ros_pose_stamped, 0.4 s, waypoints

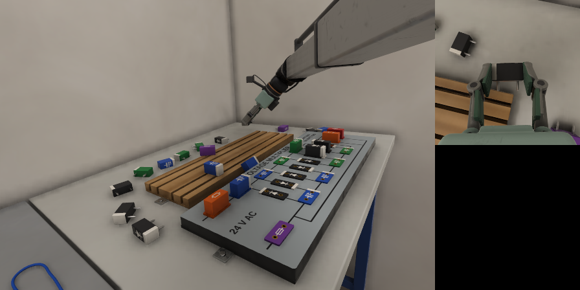R 788 -791 65, 68 16 -72, 25 -97 2, 45. Base. Camera 279 -12 256, 63 -72 -30, -77 -63 -9
pose: {position: {x: 0.7883, y: -0.7910, z: 0.0646}, orientation: {x: -0.918, y: -0.121, z: -0.375, w: 0.036}}
gripper: {position: 0.0447}
base: {forward: 0.0000, left: 0.0000, turn_left: 0.000}

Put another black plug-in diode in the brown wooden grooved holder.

pose: {position: {x: 0.7274, y: -0.7346, z: 0.0598}, orientation: {x: -0.870, y: -0.312, z: -0.358, w: 0.131}}
gripper: {position: 0.0298}
